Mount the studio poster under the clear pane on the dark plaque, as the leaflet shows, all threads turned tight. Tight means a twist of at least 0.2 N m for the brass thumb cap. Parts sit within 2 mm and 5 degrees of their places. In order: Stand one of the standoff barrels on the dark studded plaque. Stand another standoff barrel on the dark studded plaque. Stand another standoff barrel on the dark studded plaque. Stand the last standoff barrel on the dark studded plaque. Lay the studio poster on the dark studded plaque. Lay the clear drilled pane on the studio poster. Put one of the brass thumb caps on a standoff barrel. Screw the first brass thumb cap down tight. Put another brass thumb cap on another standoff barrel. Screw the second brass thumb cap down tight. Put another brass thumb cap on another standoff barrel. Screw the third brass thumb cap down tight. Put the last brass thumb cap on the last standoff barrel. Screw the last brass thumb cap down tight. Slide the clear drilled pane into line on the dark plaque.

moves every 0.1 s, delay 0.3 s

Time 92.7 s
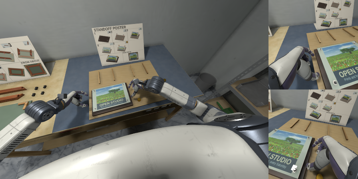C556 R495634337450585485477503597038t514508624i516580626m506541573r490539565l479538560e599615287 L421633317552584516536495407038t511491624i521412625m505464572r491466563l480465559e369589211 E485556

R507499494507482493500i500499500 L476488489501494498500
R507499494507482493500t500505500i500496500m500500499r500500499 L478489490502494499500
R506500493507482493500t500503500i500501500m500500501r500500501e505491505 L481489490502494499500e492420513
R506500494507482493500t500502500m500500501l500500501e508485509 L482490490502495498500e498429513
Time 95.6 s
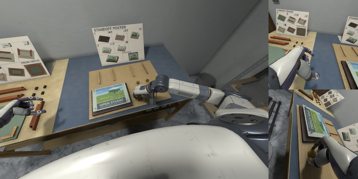C556 R509641325500600500405500532018t515524625i515570626m506544574r490540566l478539560e612596297 L379611298548577542566500425038t511491624i521412625m505464572r491466563l480465559e370528192 E485556

Ri500493500
Rt500502499i500497499
Rt501507498i501494498m500500499r500500499l500500499
Rt501512497i501491497m500500497r500500497l501500497
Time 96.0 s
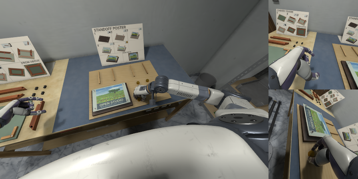C556 R509642325500600500405500532013t515526625i515565626m506544574r490540566l478539560e612596297 L379611298548577542566500425038t511491624i521412625m505464572r491466563l480465559e369528192 E485556

Rt501514496i502488496
Rt501512497i502487496m500500497r500500497
Rm500500497r500500497l501500497
R501495500t500511498m500500497r500500497
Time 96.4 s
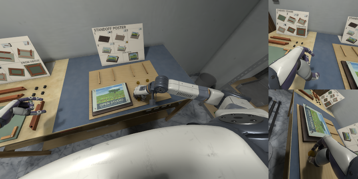C556 R509642325499600500405499532011t515528624i515564626m506544573r490540565l479539558e612596296 L379611298548577542566500425038t511491624i521412625m505464572r491466563l480465559e370528192 E485556

R501486500m500500497r500500497
R497472501m500500497r500500497l500500498
R490461502
R477460505t501512497m500500497r500501497l500500498
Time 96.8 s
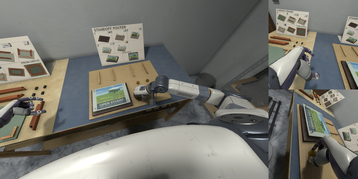C556 R509641325500600500405500532010t515528624i515563625m506544569r490540561l479539555e612596296 L380611298548577542566500425038t511491624i521412625m505464572r491466563l480465559e370528192 E485556

R463469509
R453482511m500500497l500501498
R447492513
R446498513m500501498r499501499
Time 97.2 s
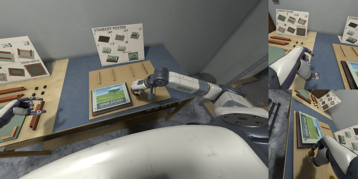C556 R503628326499600500405499532010t515528625i516563625m506544566r490540558l479539553e608595302 L379611298548577542566500425038t511491624i521412625m505464572r491466563l480465559e369528192 E485556

R446500512
R447500512r499501499l500501499
R447500512
R446500512
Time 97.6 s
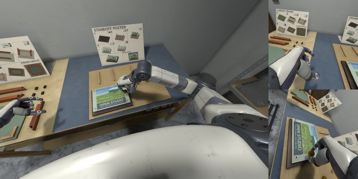C556 R483625331500600500405500532011t515528625i516563625m506544563r490541557l479540551e587601314 L379611298548577542566500425038t511491624i521412625m505464572r491466563l480465559e370528192 E485556

R446500512r500502499l500501500
R446502512
R446503513
R449504512
